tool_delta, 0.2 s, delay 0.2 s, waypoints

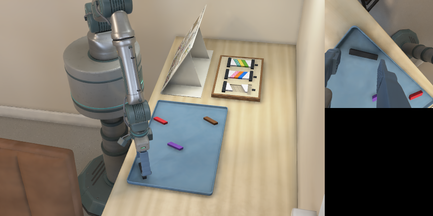R -139 1161 1159, -4 99 15, -24 -15 96, 85. Base. Camera 1992, -3 63 78, 100 5 0

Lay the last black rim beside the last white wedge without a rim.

R500498516 B500501500
